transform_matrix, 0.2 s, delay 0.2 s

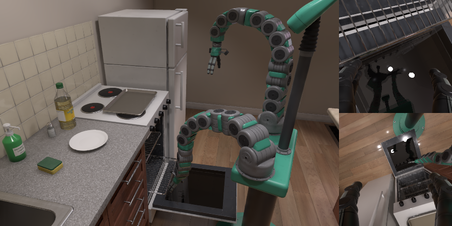R 455 -279 1165, 0 0 -100, 6 100 0, 126, tips 0 -75 146, 12 74 147, -12 74 147. L 601 -19 321, 35 -33 -88, -26 -93 25, 126, tips 0 75 145, 12 -73 147, -12 -74 147. Camera -48 1257 1670, 43 -78 -46, -88 -48 -1
right matrix: -0.998 0.062 0.001 0.455 0.062 0.998 0.001 -0.279 -0.001 0.001 -1.000 1.165; gripper: 0.126; thumb: 0.000 -0.075 0.146; index: 0.012 0.074 0.147; middle: -0.012 0.074 0.147
left matrix: 0.900 -0.262 0.348 0.601 -0.143 -0.933 -0.331 -0.019 0.411 0.248 -0.877 0.321; gripper: 0.126; thumb: 0.000 0.075 0.145; index: 0.012 -0.073 0.147; middle: -0.012 -0.074 0.147

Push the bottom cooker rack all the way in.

right matrix: -0.998 0.061 0.000 0.455 0.061 0.998 0.000 -0.279 0.000 0.000 -1.000 1.165
left matrix: 0.859 -0.307 0.409 0.680 -0.154 -0.918 -0.365 0.004 0.488 0.250 -0.836 0.321; index: 0.012 -0.074 0.147
